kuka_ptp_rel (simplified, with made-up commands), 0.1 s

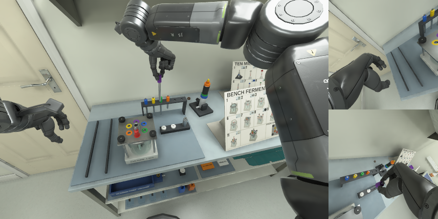R joints 122 13 -109 76 -94 98 -75, 560 -106 1147, 0 0 -100, 64 -77 0, 6, tips 15 31 124, 16 58 126, 7 45 63, -10 42 56, -22 41 51. L joints 132 65 -122 131 70 -70 74, 416 254 1055, 0 0 -100, -100 -8 0, 40, tips 15 -19 124, 24 -74 126, 6 -74 125, -10 -40 66, -21 -39 59. Torso joints 308. Base. Head -13 41. Camera 89 -17 1405, 71 -16 -68, -22 -98 1

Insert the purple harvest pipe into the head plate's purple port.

R: PTP_REL {A1 0.93, A2 -2.30, A3 -0.25, A4 0.89, A5 2.06, A6 0.28, A7 2.83}
R: GRIP(0.0)
L: GRIP(39.7)
